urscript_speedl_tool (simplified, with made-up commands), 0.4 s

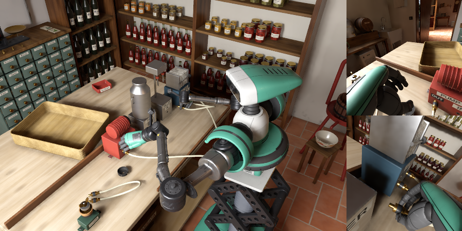R 57 1149 1575, -19 96 22, 43 -12 90, 14, tips 16 29 125, 21 59 126, 4 58 126, -13 54 123, -27 54 109. L -214 973 1040, -28 84 47, 94 14 30, 32, tips 15 -23 125, 21 -70 125, 4 -70 125, -12 -70 122, -27 -73 109. Base. Camera 1192, 0 61 79, 100 0 0

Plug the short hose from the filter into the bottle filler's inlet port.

right: speedl(in_tool([-0.023, -0.031, -0.011, 0.01, -0.02, 0.02]), a=5)
right: rq_move(254)
right: set_thumb([0.000, 0.000, 0.000])
right: set_index([0.000, 0.000, 0.000])
right: set_middle([0.000, 0.000, 0.000])
right: set_ring([0.000, 0.000, 0.000])
right: set_little([0.000, 0.000, 0.000])
left: speedl(in_tool([0.000, 0.000, 0.000, 0.00, 0.00, 0.00]), a=5)
left: rq_move(170)
left: set_thumb([0.000, 0.000, 0.000])
left: set_index([0.000, 0.000, 0.000])
left: set_middle([0.000, 0.000, 0.000])
left: set_ring([0.000, 0.000, 0.000])
left: set_little([0.000, 0.000, 0.000])
set_base([0.000, 0.000, 0.000])
